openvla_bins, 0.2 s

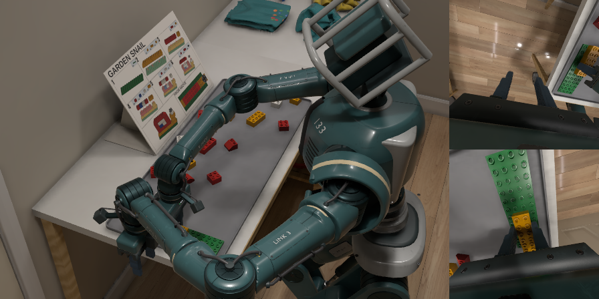R -130 205 1527, 1 75 66, -42 60 -68, 30. L -182 253 1312, 0 76 64, 42 -59 69, 46. Base. Camera 1188, -1 -76 -65

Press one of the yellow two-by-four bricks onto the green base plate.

128 130 130 128 128 128 43 128 128 128 128 128 128 106 128 128 128
